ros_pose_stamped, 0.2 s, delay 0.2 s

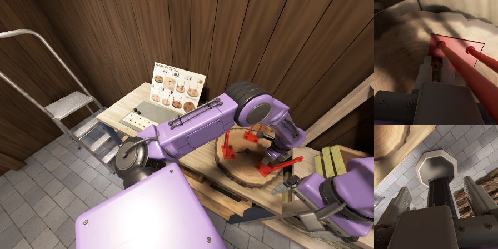R 356 -44 277, 0 0 -100, 0 -100 0, 94. L 586 86 59, 0 -5 -100, -100 1 0, 16. Base. Head 58 49. Camera 91 66 665, 35 56 -75, 85 -53 0
right_pose: {position: {x: 0.3559, y: -0.0438, z: 0.2769}, orientation: {x: 1.000, y: -0.001, z: 0.000, w: 0.000}}
right_gripper: {position: 0.0940}
left_pose: {position: {x: 0.5863, y: 0.0864, z: 0.0593}, orientation: {x: 0.702, y: -0.712, z: 0.018, w: 0.019}}
left_gripper: {position: 0.0165}
base: {forward: 0.0000, left: 0.0000, turn_left: 0.000}
head: {pan: 1.013, tilt: 0.854}

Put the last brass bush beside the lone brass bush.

right_pose: {position: {x: 0.3561, y: -0.0436, z: 0.2769}, orientation: {x: 1.000, y: -0.001, z: 0.000, w: 0.000}}
left_pose: {position: {x: 0.5864, y: 0.0847, z: 0.0580}, orientation: {x: 0.702, y: -0.712, z: 0.012, w: 0.011}}
left_gripper: {position: 0.0295}
